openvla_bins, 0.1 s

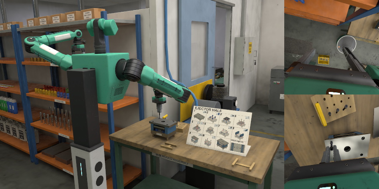R 144 138 2023, 5 97 22, 78 10 -62, 12. L -531 -296 2042, 4 98 21, 82 9 -57, 110. Base. Camera 773, -4 -98 -22

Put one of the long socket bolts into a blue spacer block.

128 131 129 128 128 128 1 128 128 128 128 128 128 255 128 128 128
